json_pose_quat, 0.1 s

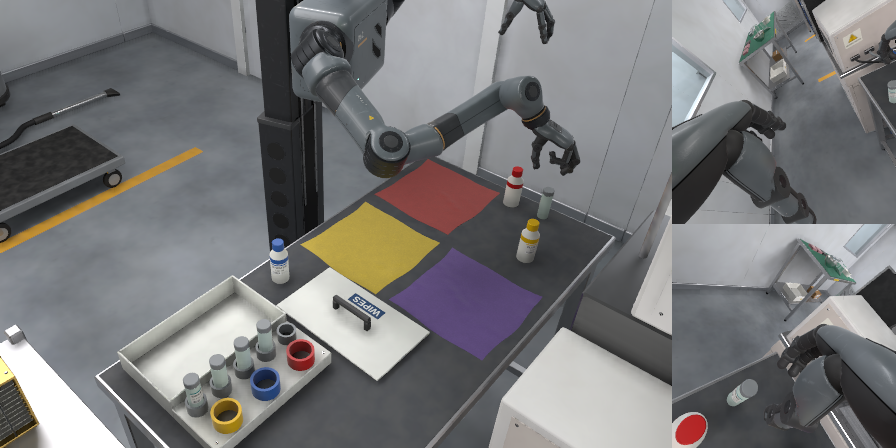R 643 -60 172, 0 -1 -100, 98 19 0, 48, tips 16 15 124, 26 79 124, 6 79 125, -13 41 67. L 478 267 359, -1 0 -100, -100 0 1, 96, tips 17 13 122, 29 -106 123, 6 -107 125, -18 -107 121. Base. Camera 700 -1469 1039, -32 71 -63, 91 41 0
{"right": {"position": [0.643, -0.060, 0.172], "rotation": [0.002, 0.638, 0.770, -0.003], "gripper": 0.048, "thumb": [0.016, 0.015, 0.124], "index": [0.026, 0.079, 0.124], "middle": [0.006, 0.079, 0.125], "ring": [-0.013, 0.041, 0.067]}, "left": {"position": [0.478, 0.267, 0.359], "rotation": [0.004, 0.706, -0.708, -0.001], "gripper": 0.096, "thumb": [0.017, 0.013, 0.122], "index": [0.029, -0.106, 0.123], "middle": [0.006, -0.107, 0.125], "ring": [-0.018, -0.107, 0.121]}, "base": [0.000, 0.000, 0.000]}

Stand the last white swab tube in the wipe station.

{"right": {"position": [0.650, -0.043, 0.143], "rotation": [-0.001, 0.631, 0.776, 0.002], "middle": [0.006, 0.080, 0.125]}}
